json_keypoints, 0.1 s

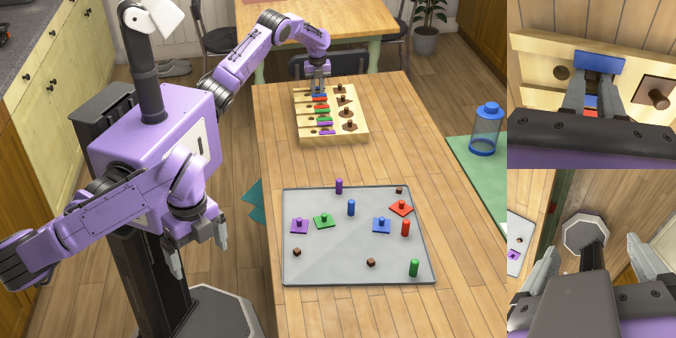R 375 -330 340, 0 0 -100, -41 -91 0, 94. L 185 785 49, 0 0 -100, 89 46 0, 21. Base. Camera 824 -863 1082, -39 68 -62, 89 45 -8
{"right": {"points": [375.5, -329.6, 460.4, 398.6, -277.6, 340.3, 352.1, -381.7, 340.4]}, "left": {"points": [185.5, 785.3, 168.9, 203.6, 794.3, 48.8, 167.3, 775.6, 48.9]}, "base": [0.0, 0.0, 0.000]}

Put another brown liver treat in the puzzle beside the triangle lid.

{"right": {"points": [375.5, -329.8, 460.3, 398.6, -277.8, 340.3, 352.2, -381.9, 340.4]}, "left": {"points": [186.3, 784.7, 180.7, 208.9, 796.1, 60.7, 163.7, 772.8, 60.7]}}
